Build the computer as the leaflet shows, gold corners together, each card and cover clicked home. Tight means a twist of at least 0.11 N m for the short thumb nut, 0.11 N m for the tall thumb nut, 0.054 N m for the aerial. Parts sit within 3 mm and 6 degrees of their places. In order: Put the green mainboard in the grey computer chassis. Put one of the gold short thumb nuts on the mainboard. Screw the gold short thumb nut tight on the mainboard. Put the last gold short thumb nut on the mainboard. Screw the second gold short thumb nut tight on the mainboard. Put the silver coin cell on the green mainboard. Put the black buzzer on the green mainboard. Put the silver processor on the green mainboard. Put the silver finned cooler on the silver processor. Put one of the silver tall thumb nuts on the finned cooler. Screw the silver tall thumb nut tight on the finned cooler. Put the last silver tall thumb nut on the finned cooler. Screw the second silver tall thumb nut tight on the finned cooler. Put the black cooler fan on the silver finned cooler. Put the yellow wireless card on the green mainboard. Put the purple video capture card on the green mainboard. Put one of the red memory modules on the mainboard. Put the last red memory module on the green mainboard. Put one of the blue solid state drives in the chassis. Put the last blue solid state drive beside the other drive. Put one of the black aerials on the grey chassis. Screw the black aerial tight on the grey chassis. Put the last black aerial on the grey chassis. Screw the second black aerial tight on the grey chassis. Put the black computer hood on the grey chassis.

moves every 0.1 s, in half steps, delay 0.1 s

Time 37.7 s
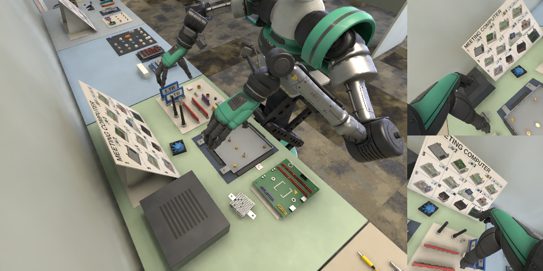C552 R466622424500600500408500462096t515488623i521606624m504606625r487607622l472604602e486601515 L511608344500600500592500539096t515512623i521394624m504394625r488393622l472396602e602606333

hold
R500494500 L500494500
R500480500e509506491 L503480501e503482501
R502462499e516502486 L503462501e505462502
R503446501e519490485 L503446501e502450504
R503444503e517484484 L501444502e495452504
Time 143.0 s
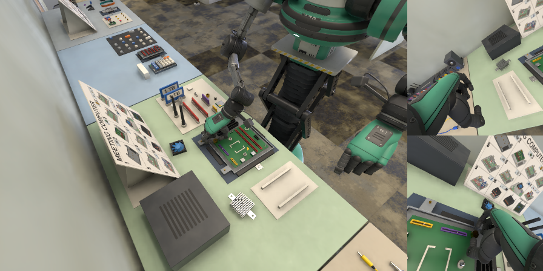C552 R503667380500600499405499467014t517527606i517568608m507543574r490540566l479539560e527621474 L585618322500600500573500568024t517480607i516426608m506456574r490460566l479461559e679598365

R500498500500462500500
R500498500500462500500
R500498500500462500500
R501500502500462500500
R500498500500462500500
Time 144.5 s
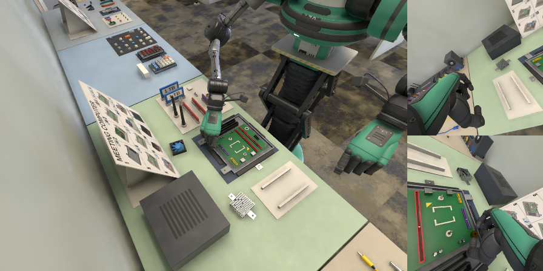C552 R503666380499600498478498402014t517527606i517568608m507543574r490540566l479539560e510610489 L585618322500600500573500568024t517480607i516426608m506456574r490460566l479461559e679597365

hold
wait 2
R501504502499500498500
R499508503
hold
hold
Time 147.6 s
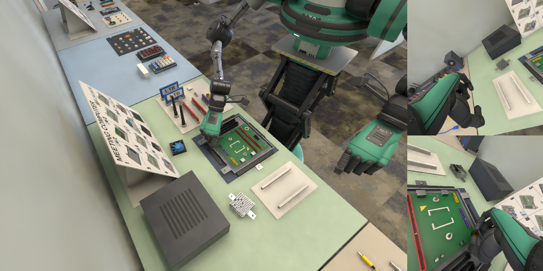C552 R503667380500600498463498407005t518532606i518561608m507545563r490542556l478541551e512613488 L585618322500600500573500568024t517480607i516426608m506456574r490460566l479461559e679597365

R500498500499534498500t501512493i502486491e516512491
R500498500500532500500i502487492
R500498500500532500500t501507496i502491495m500501499r500501499l500500499
R500498500500534500500t501506496
R499498498500534500500
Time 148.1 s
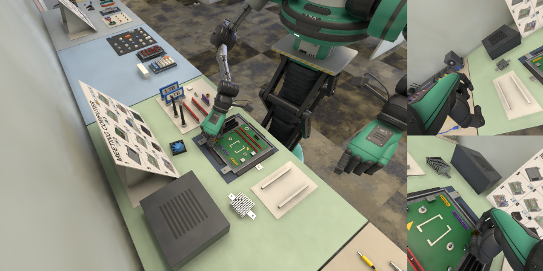C552 R503667380500600498437499422005t517532606i518561608m507545563r490543556l478542551e517616486 L585618322500600500573500568024t517480607i516426608m506456574r490460566l479461559e679597365

R499498498500532500500t501508495i502489494l501500500
R500498500500524500500t501507496i502490495r500500501
R502498499500512500500t501506496i501491495
hold
hold
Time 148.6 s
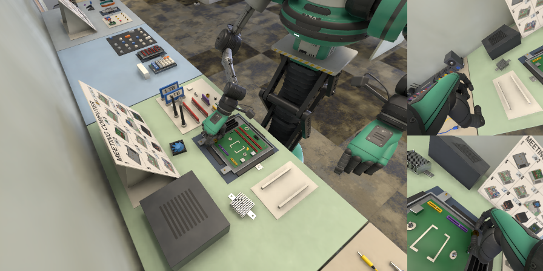C552 R503667380500600498421499439005t517532606i518561608m507546562r490543556l478542550e521619482 L585618322500600500573500568024t517480607i516426608m506456574r490460566l479461559e679597365

R500498500500500500500
Rm500500501
hold
R500498500500508500500t502508495i502490494
R500498500500520500500t502506496i502491495
R500498500500528500500t502507496
R500498500500532500500
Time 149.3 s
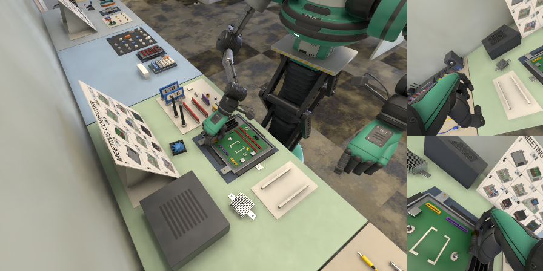C552 R503667380500600498417499444006t517532606i518561608m507546563r490543556l478542550e522620481 L585618322500600500573500568024t517480607i516426608m506456574r490460566l479461559e679597365

R502498499500532500500t502509494i502489493
R502498499500532500500t502508495i502489494e513502472
R500498500500526500500t502509495
Rt503511494i502487492
Rt503513492i502485490
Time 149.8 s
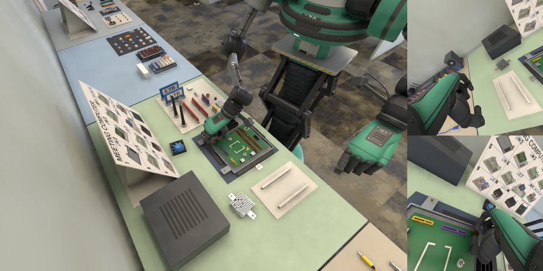C552 R503668380500600498405499469005t516533606i519561608m507546563r490543556l478542550e527621475 L585618322500600500573500568024t517480607i516426608m506456574r490460566l479461559e679597365

Rt504515491i503483489
Rt504517490i503482488
Rt504513492i503485491m500500499r500500499
hold
R500498500500508500500t503509495i502489494
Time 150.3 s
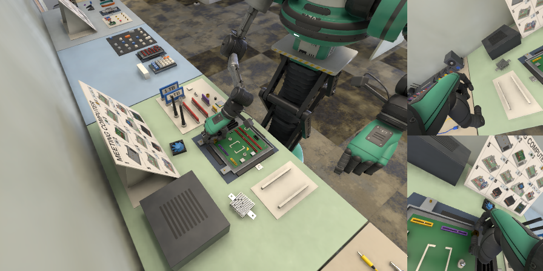C552 R503667380500600498405499470005t516532606i518561608m507546563r490543556l478542550e527621475 L585618322500600500573500568024t517480607i516426608m506456574r490460566l479461559e679597365

R500498500499518498500t503510494i502488493
R500498500499526498500t503513493i503486492
R502498499502530499500t504515491i504484490
R502498499502530499500t505517490i504483489
R500498500500530500500t505517489i504482488
